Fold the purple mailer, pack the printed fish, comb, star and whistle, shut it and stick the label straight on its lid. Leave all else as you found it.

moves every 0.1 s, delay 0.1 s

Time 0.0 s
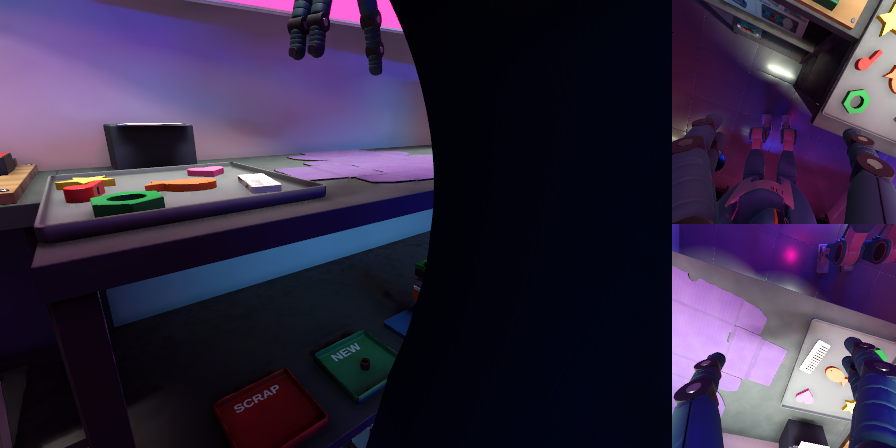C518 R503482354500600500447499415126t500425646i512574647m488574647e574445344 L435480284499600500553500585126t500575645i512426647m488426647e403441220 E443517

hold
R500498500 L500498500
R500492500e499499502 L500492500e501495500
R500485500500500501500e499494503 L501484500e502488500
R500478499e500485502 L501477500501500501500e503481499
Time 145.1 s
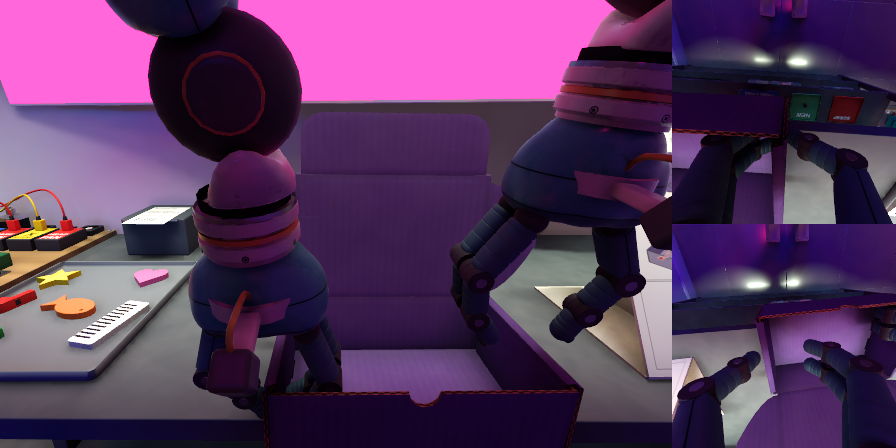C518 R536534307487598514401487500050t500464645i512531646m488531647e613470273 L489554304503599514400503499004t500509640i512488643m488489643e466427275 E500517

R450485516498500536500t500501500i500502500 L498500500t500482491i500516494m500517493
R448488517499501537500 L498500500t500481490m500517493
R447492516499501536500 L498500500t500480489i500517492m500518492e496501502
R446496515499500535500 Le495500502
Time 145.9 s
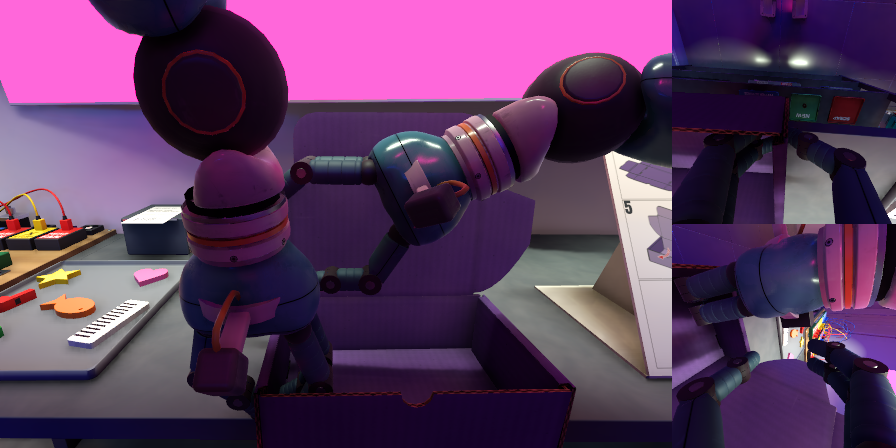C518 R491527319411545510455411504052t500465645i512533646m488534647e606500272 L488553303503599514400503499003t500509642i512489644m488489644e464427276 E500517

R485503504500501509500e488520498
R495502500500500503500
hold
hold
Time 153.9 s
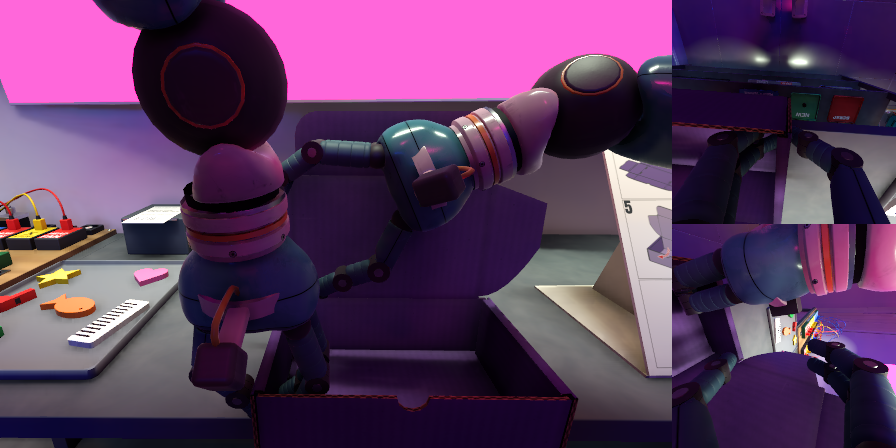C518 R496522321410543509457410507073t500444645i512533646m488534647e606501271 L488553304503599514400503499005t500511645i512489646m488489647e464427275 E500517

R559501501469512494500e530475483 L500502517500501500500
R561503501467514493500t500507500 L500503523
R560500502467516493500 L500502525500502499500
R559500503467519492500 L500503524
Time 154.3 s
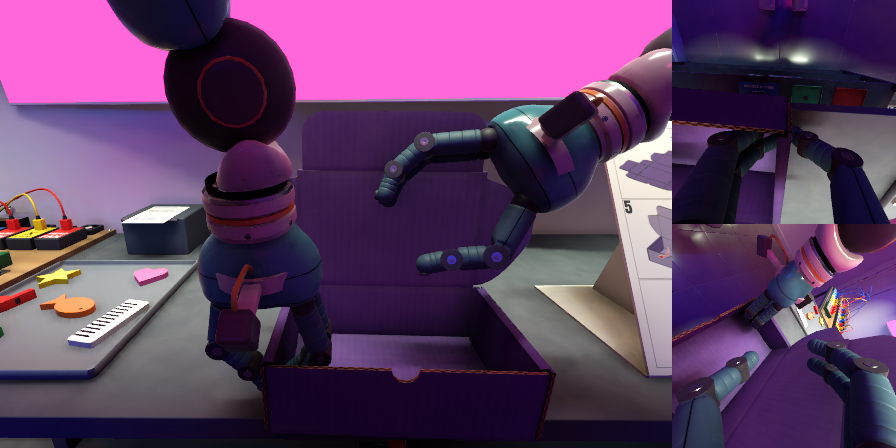C518 R522522321417555505456428554053t500464646i512533646m488534647e619491264 L488553312503599514400503500005t500511645i512489646m488489647e458430279 E500517

R556499505469521492500 L500502519499501500500
R553499507471523491500e512472489 L500502513
R551499507472524491500e509473492 L500502507
R549498507472524491500
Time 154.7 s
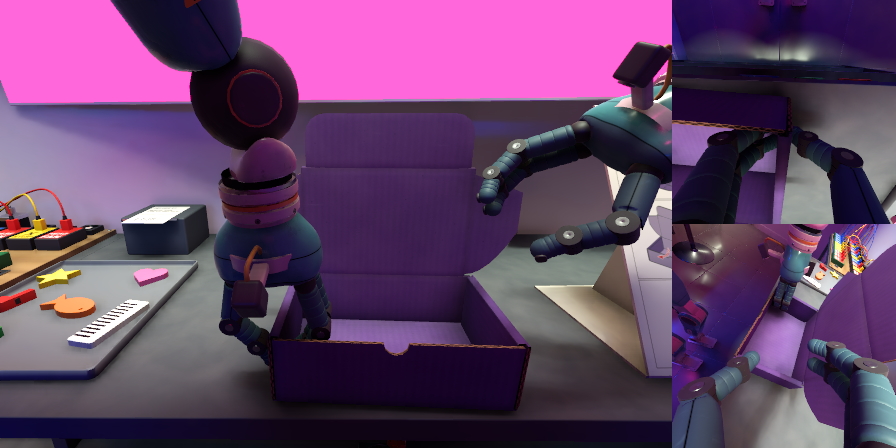C518 R547520324425566504475466591052t500464646i512533646m488534647e627479258 L487553320504599514400504502005t500511645i512489646m488489647e452435283 E500517

R542499506476520493500
R532498505482516494500
R518501502489509496500
hold
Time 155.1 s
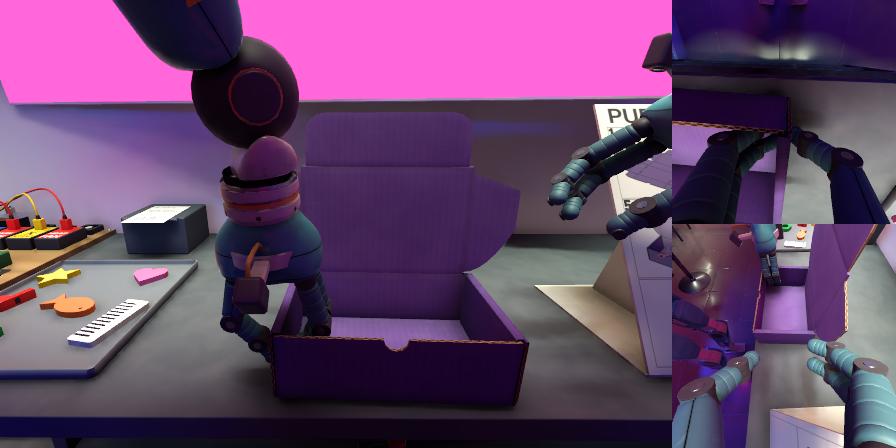C518 R563519326433574501500499600052t500464646i512533646m488534647e628472256 L487553320504599514400504502005t500511645i512489646m488489647e451435283 E500517

hold
hold
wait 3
R500502500 L501502500
hold
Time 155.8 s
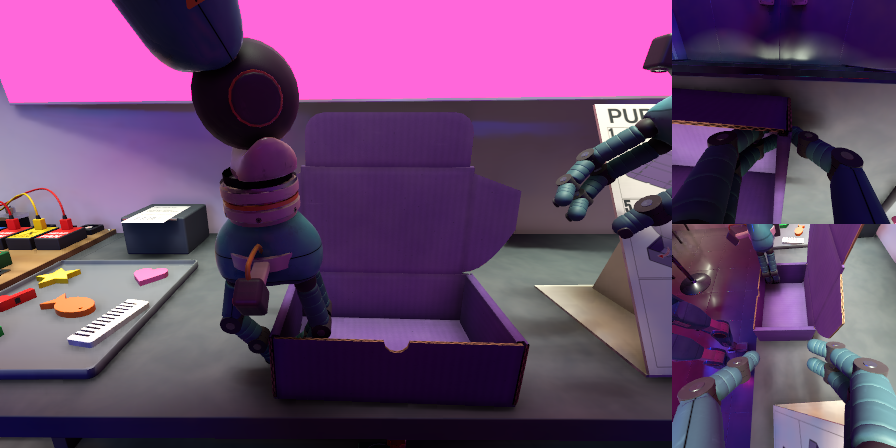C518 R564519326433574500501500600052t500464646i512533646m488534647e628472256 L487553320504599514400504502005t500511645i512489646m488489647e451436283 E500517

hold
hold
Lt500496499i500501500m500504498
Lt500511505i500485505m500488504
Lt500534508i500470506m500462506
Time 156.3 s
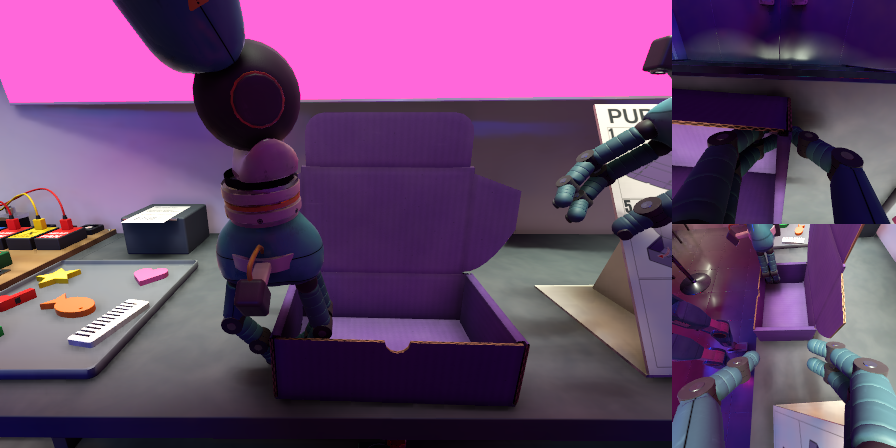C518 R564519326433574500501500600052t500464646i512533646m488534647e628472256 L488553320504599514400504502006t500512645i512489646m488489647e452436283 E500517

Lt500549504i500447501m500453503
Lt500548497i500453497m500454497
Lt500531494i500468495m500474496
Lt500518494i500483495m500481495
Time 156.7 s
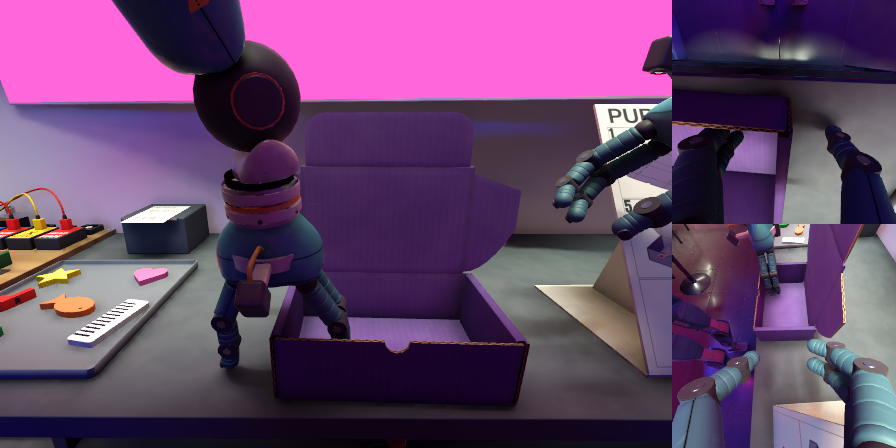C518 R564519326433574500501500600052t500464646i512533646m488534647e628472256 L488553320504599513400504502107t500563650i512437650m488440650e452436283 E500517

hold
Lt500505498i500496499
L500491499t500496499i500505500m500503499
L500473498i500505500
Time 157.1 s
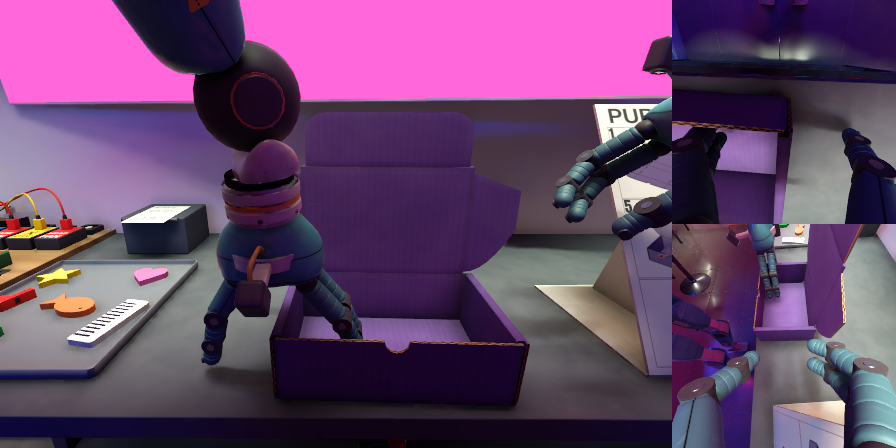C518 R564519326433574500501500600052t500464646i512533646m488534647e628472256 L488553320504599513400504502126t500575646i512426647m488427647e452436283 E500517

L497456499i500505500
L494448499t500497501m500501501
L482454504t500501500i500499500m500501500
L464470511498501501500t500501500i500499500m500501500
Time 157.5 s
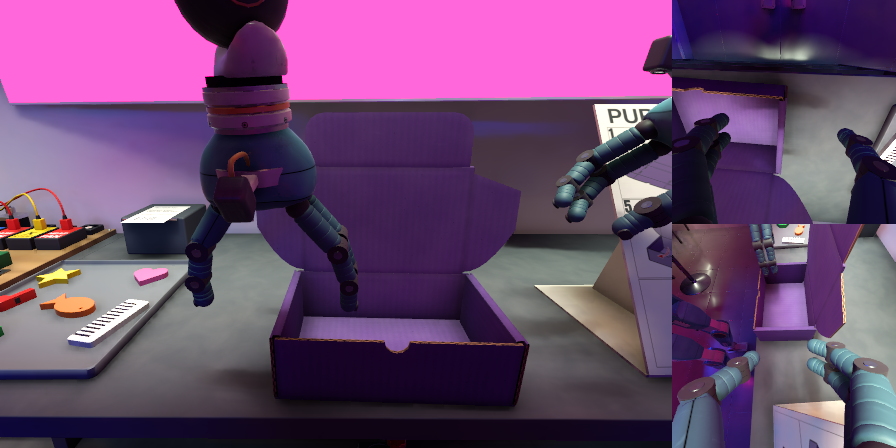C518 R564519326433574500501500600052t500464646i512533646m488534647e628472256 L486534320504599514400504502120t500569646i512432647m488432647e445425278 E500517

L451485517497501501500t500500499e447508499
L446494519497501501500i500501500m500499500e439521501
L444497520497500501500e443526499
L444499520497500501500e454523496
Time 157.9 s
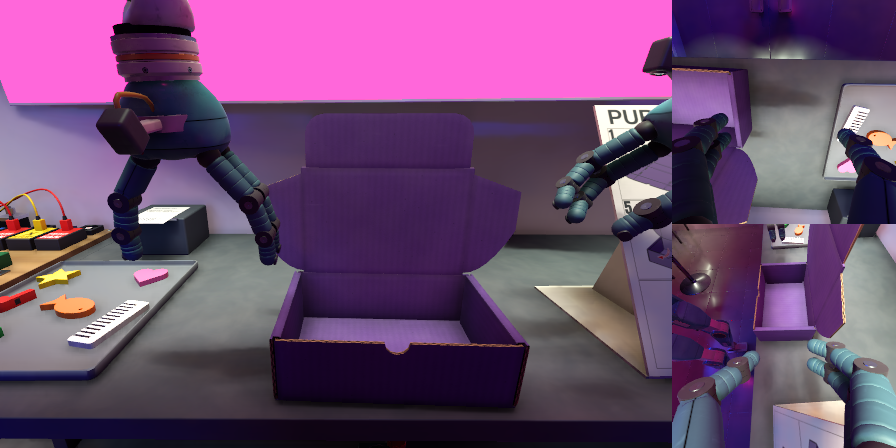C518 R564520326433574500501500600052t500464646i512533646m488534647e628472256 L464528326503599510400503503120t500569645i512432647m488432647e424426275 E500517

R500500500 L444498520497501501500
L445498519497501501500
L445497520498501501500
L445498520498501501500
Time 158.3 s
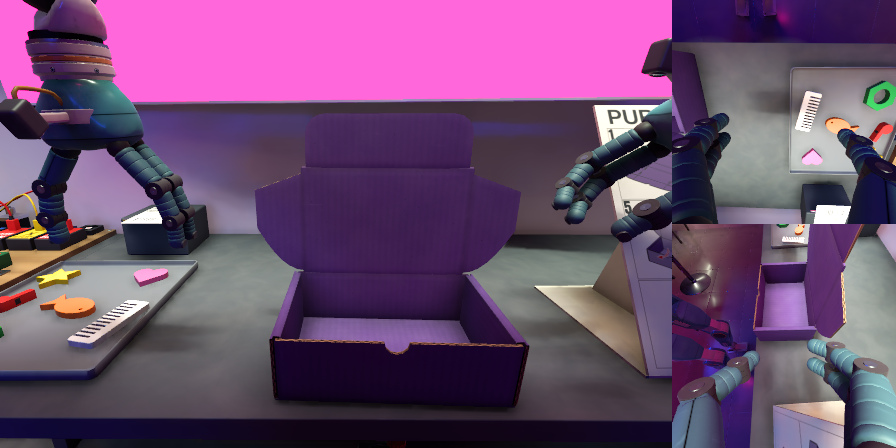C518 R564520326433574500501500600052t500464646i512533646m488534647e628472256 L439527334502600505400502504120t500569645i512432647m488432647e407435273 E500517

L446499519497500501500
L448499518497500501500
L454499516498501501500
L463498514499501501500
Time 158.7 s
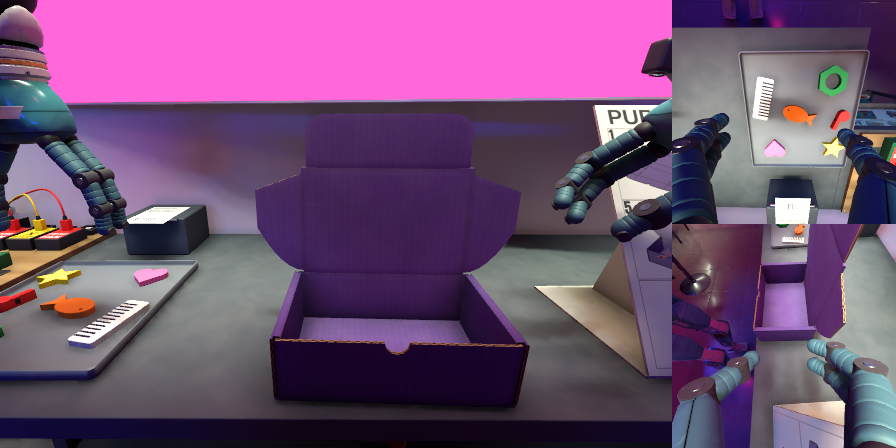C518 R564520326433574500501500600052t500464646i512533646m488534647e628472256 L416526342501600501400501504120t500569645i512432647m488432647e401442273 E500517

L476499509
L490500504500500501500
L498500501
hold
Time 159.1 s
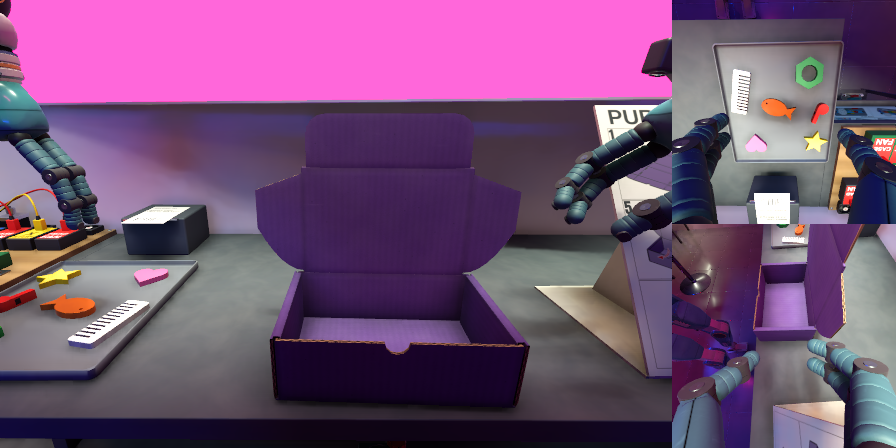C518 R564520326433574500501500600052t500464646i512533646m488534647e628472256 L407525345501600500400501505120t500569645i512432647m488432647e400446274 E500517

hold
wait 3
L499499500
hold
hold
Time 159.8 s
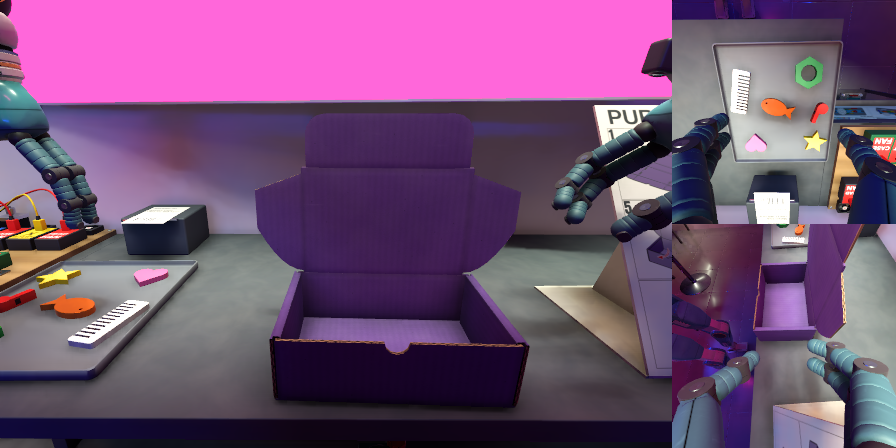C518 R564520326433574500501500600052t500464646i512533646m488534647e628472256 L407525345500600500400500505120t500569645i512432647m488432647e400446274 E500517

hold
R501500500 L501500500
R502500498 L502500498 B502501500
R503500496 L503500496 B504503500
R503500494 L503501495 B506504500
R504500493 L504502493 B508505500
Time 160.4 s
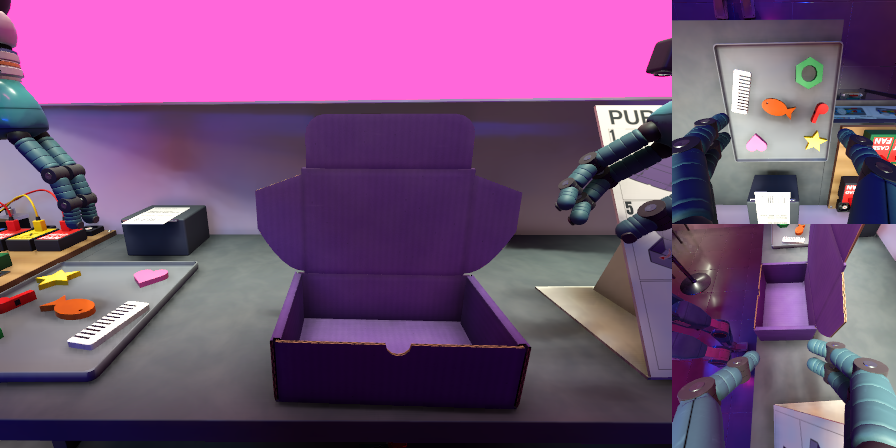C517 R564520325433574500501500600052t500464646i512533646m488534647e629472255 L408525344500600500400500505120t500569645i512432647m488432647e399445273 E500517

R506500491 L506500491 B510506500
R508500490 L507499489 B511507500
R508500489 L508500488 B512507500
R508500488 L508500488 B513508500
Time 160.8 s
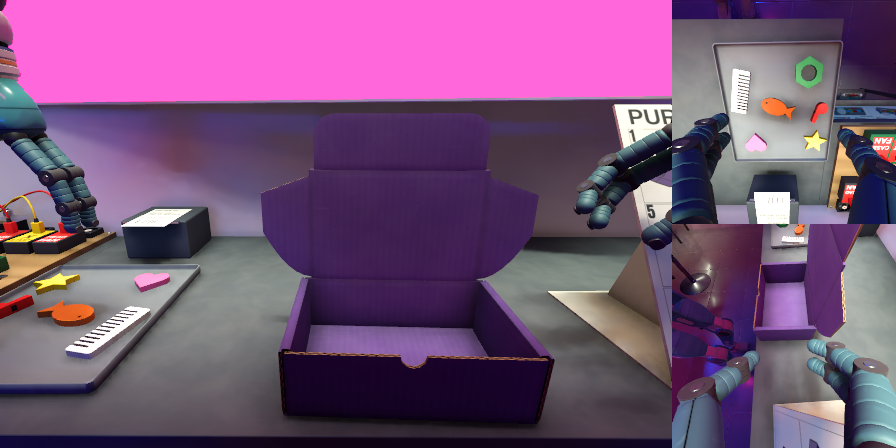C518 R567520321433574501501500600052t500464646i512533646m488534647e631471251 L410525340500600500400500505120t500569645i512432647m488432647e397443271 E500517

R508501487 L508500488 B513508500
R508500487 L508500487 B513508500
R508500488 L508500487e499491495 B512508500
R508500489 L508500488 B511508500
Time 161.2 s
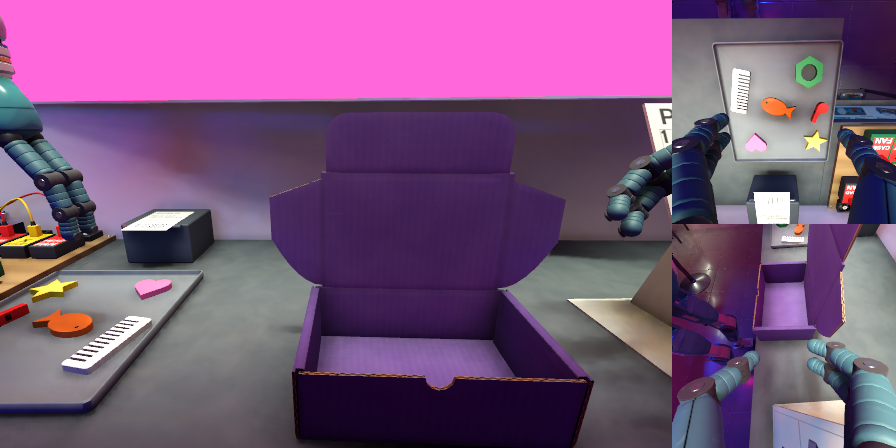C518 R571520316433574500501500600052t500464646i512533646m488534647e634468246 L414525335500600500400500505120t500569645i512432647m488432647e395440268 E500517

R507500489 L507500490 B511507500
R506500490 L505500491 B510506500
R505500493 L505500493 B508505500
R504500494 L504499494 B506504499
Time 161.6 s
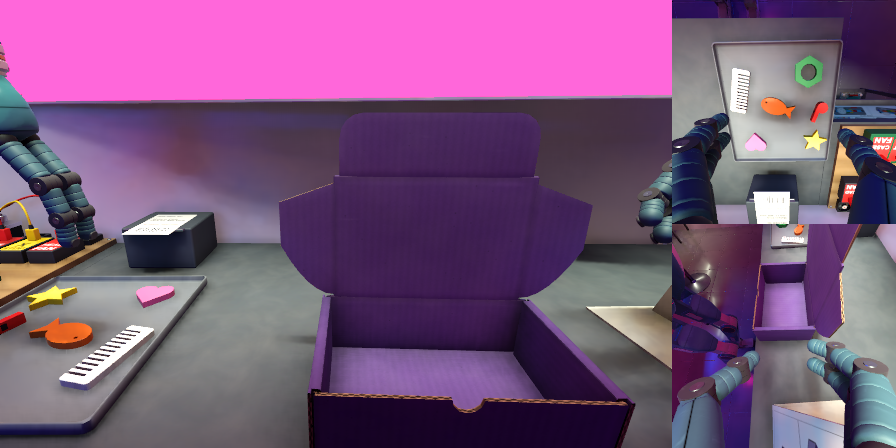C518 R574520311433574501501500600052t500464646i512533646m488534647e636466241 L417525330500600500400500505120t500569645i512432647m488432647e395437265 E500517

R503500496 L502499495 B504502499
R502500498 L501500497
hold
hold
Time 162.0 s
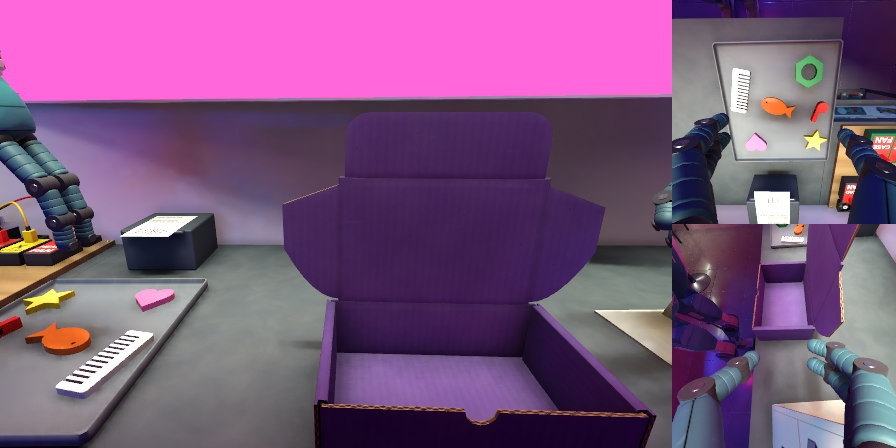C518 R575520309433575500501500600052t500464646i512533646m488534647e637466239 L418525328500600500400500505120t500569645i512432647m488432647e394436265 E500517

hold
hold
L501505501500515500500t500498501i500501500m500501500e494510500
L503510501500530500500t500490501i500509500m500509500
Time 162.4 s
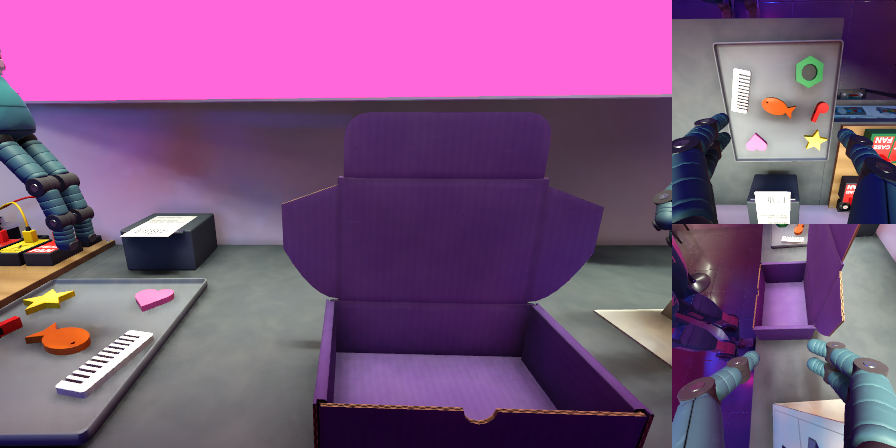C518 R575520309433574500501500600052t500464646i512533646m488534647e637466239 L418525328500600500400500505120t500569645i512432647m488432647e394436265 E500517

L502512501500536500500t500488501i500511500m500511500
L503512501500537500500t500490500i500511500m500510500
L503512501500537500500t500494499i500511499m500510499
L503513501500536499500t500496500i500511500m500511500
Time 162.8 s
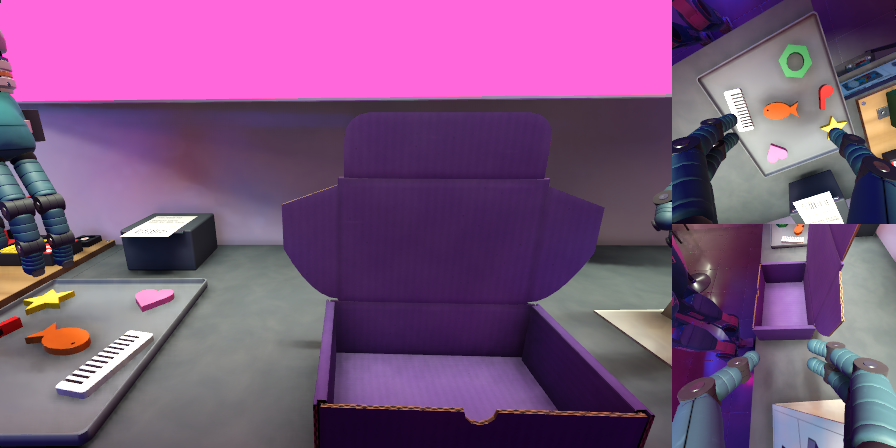C518 R575520309433574500501500600052t500464646i512533646m488534647e637466239 L419530329500600500415500552098t500558646i512443647m488442647e392442266 E500517

L503514501500536499500t500496500i500512498m500511500
L503515501501536500500t500494500i500512492m500512494
L503516501501537500500t500492500i500513488m500512491
L503516501500536500500t500491498i500511487m500513485e502509505
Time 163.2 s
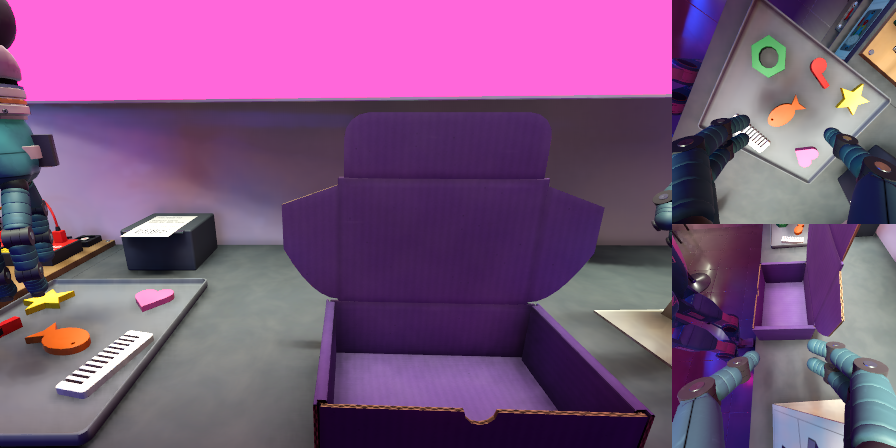C518 R575520309433574500501500600052t500464646i512533646m488534647e637466239 L420536329500600500454500589079t500552646i512458644m488456646e392447268 E500517

L502517501500536500500t500491494i500504493m500504493e502509505
L503518501500536500500t500491491i500502495m500503493e502511505
L503518501500536500500t500491488m500501497e501512504
L502516501501534499500t500496493m500502497e501511504
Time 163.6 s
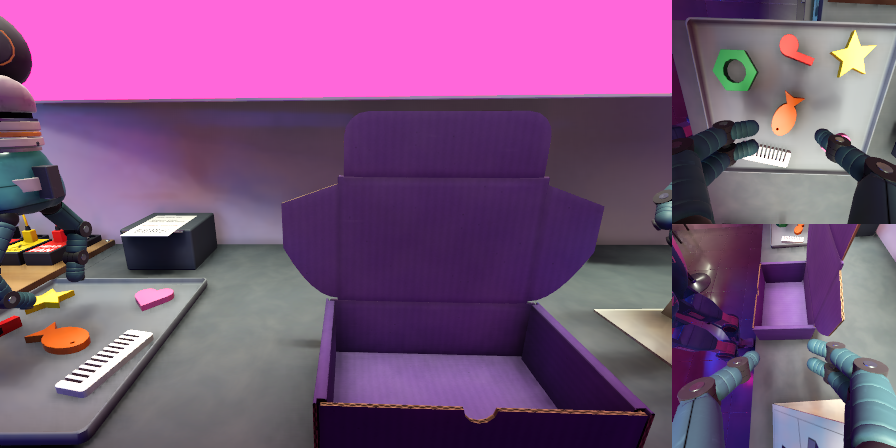C518 R575520309433574500501500600052t500464646i512533646m488534647e637465239 L421543330500600500507501600056t500541640i512468632m488467633e393452270 E500517

L501511500500521499500t500498495e500507502
Lt500498496e500503501
Lt500497498
Lt500498502i500502499m500502499
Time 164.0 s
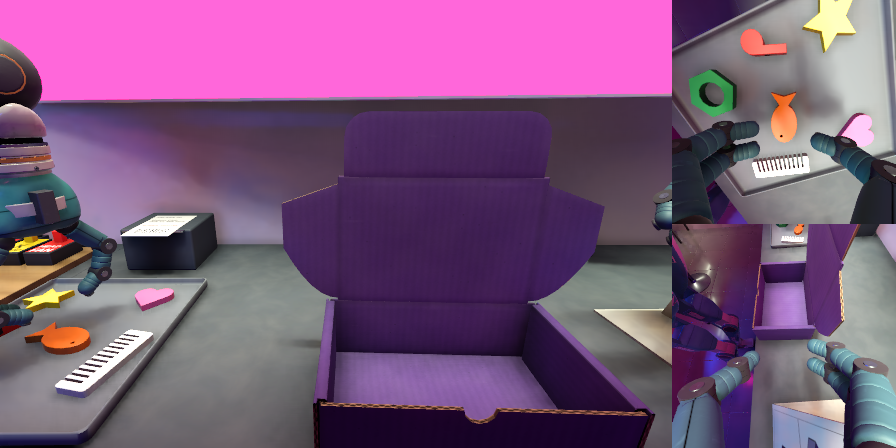C518 R575520309433574500501500600052t500464646i512533646m488534647e637465239 L422548330500600500539500592049t500535631i512468630m488469631e393455271 E500517

L500502500t500500501i500500501m500499500
L502514501t500499498m500499500
L504526501i500499501
L503528500
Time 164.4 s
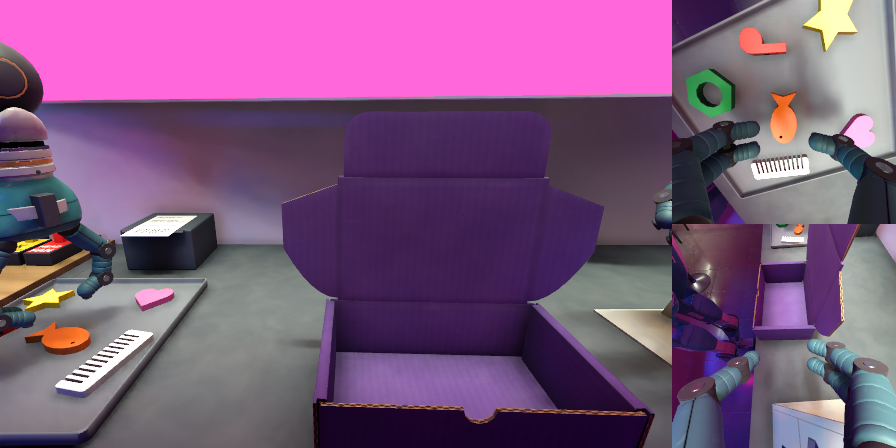C518 R575520310433574500501500600052t500464646i512533646m488534647e637465239 L422550330501600500539500592047t500533631i512469631m488469630e393456272 E500517

L501521500
L500511500
hold
L500500500
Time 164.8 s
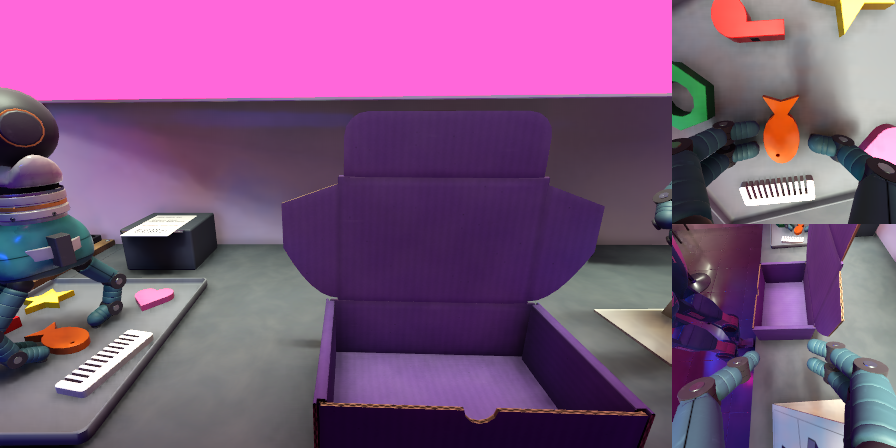C518 R575520309433574500501500600052t500464646i512533646m488534647e637465239 L423559330500600500539500592047t500532629i512468631m488468630e395461274 E500517

hold
Lt500494500i500504499m500504500
Lt500493500m500505500
Li500505499
L500500500t500496500i500505500m500505500
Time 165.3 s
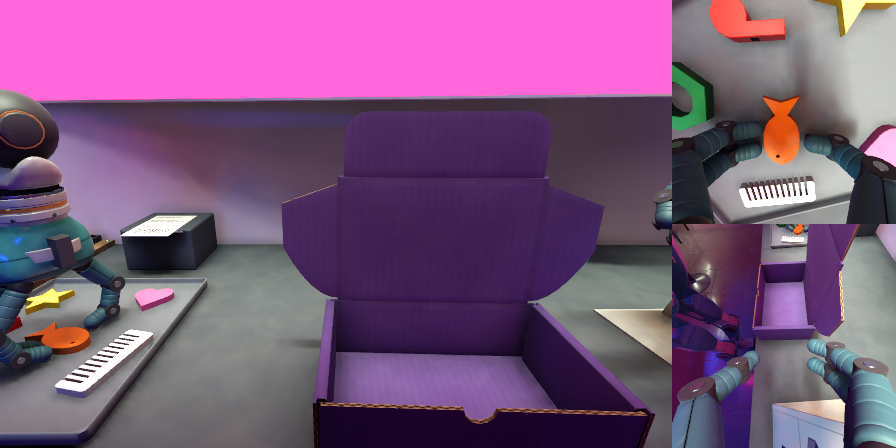C518 R575520309433574500501500600052t500464646i512533646m488534647e637465239 L423559330500600500539500592038t500527629i512471630m488472630e395461274 E500517

Li500505500m500505500
Li500504500m500505500
Lt500503500i500501500m500505500
Lt500501500m500500499
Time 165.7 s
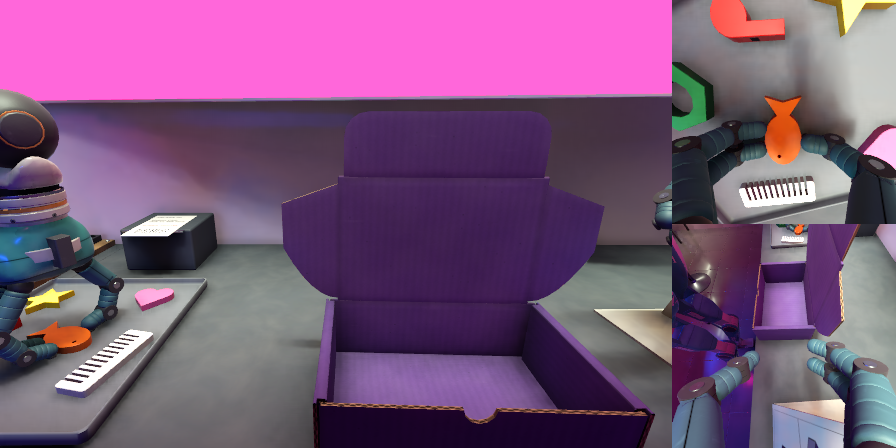C518 R575520309433574500501500600052t500464646i512533646m488534647e637465239 L423559330500600500539500592032t500525630i512476630m488476630e395461274 E500517

Lt500498498i500502499m500501499
Lt500495498i500503499m500501499
hold
L500496500t500495499i500504499m500504499
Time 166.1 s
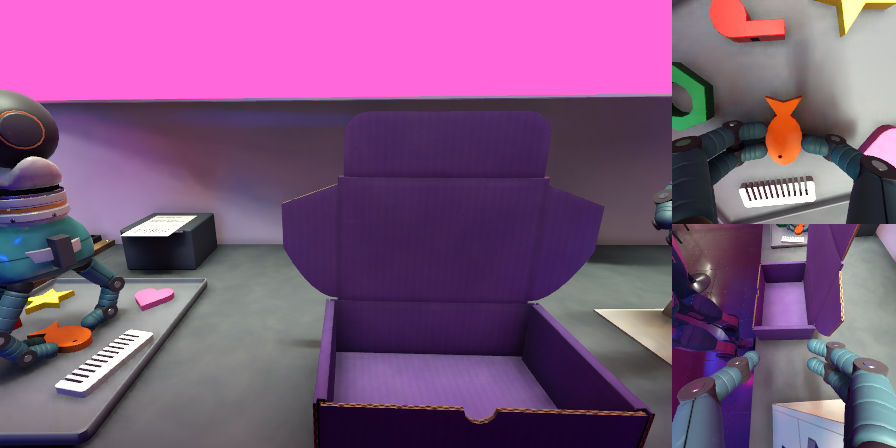C518 R575520309433574500501500600052t500464646i512533646m488534647e637465239 L423559330500600500539500592031t500525628i512476630m488477630e395461274 E500517

L500491500
L500485500i500505499
L500482500m500504499
L500487500
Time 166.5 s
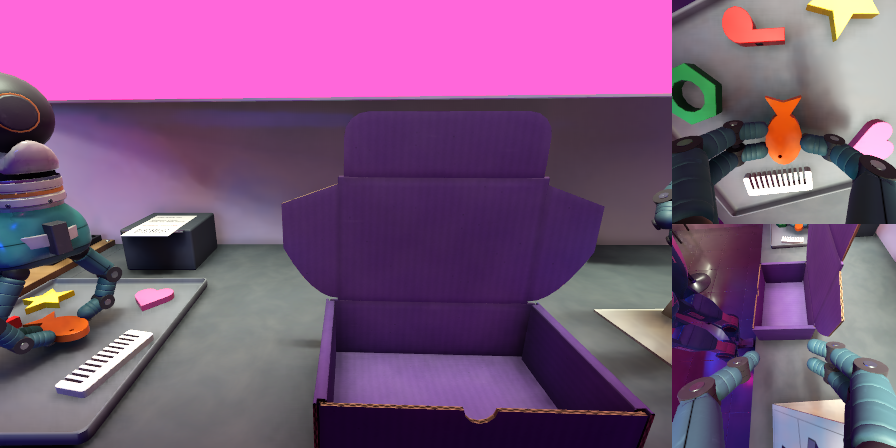C518 R575520309433574500501500600052t500464646i512533646m488534647e637465239 L423555330500600500539500592030t500524629i512477630m488477630e394459273 E500517

Lt500495498
L500500500
hold
L500497500
L500481500
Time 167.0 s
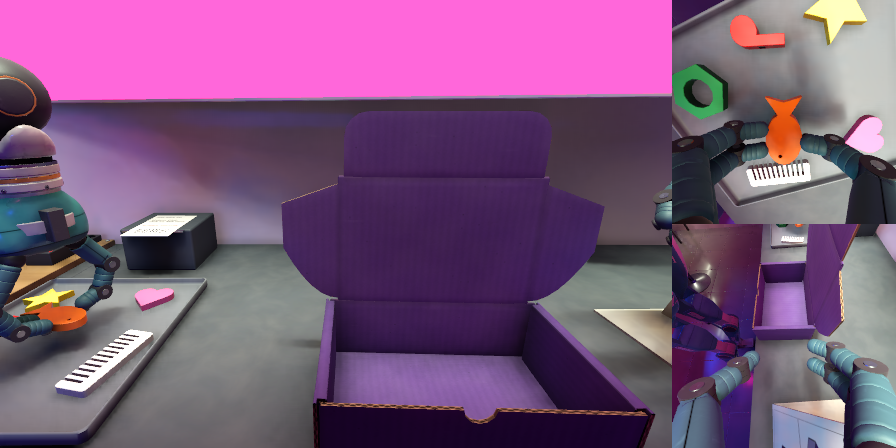C518 R575520309433574500501500600052t500464646i512533646m488534647e637465239 L423552330500600500539500592030t500524629i512477630m488477630e394458273 E500517

L504465499500498500500
L521464493501489501500e504475496
L540476487501480501500e512477502
L552487484501474500500e519482508
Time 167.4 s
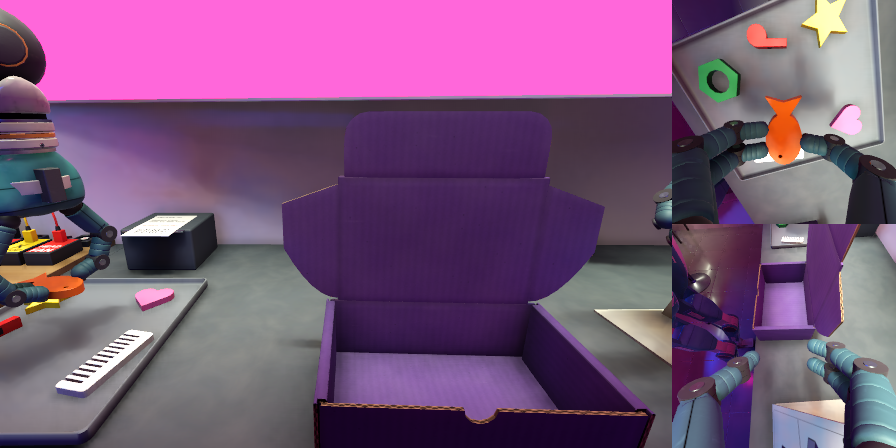C518 R575520310433574500501500600052t500464646i512533646m488534647e637465239 L427541329500600500532499595030t500524629i512477630m488477630e394451271 E500517

L557497482501471500500
L558499481502469500500
L558500481502469500500
L558500482501469500500
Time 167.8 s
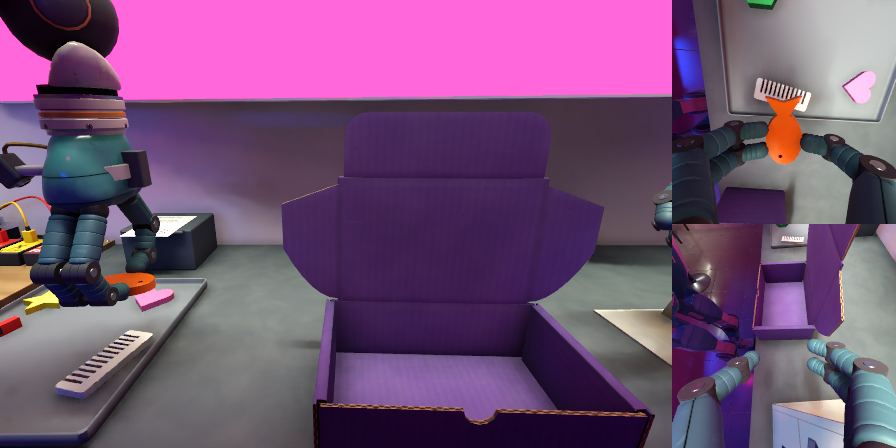C518 R575520309433574500501500600052t500464646i512533646m488534647e637466239 L451538322499600503491497599030t500524629i512477630m488477630e404444275 E500517

L559500481501469500500e546489515
L558500482502469500500
L558500484502468500500
L558500490502465500500
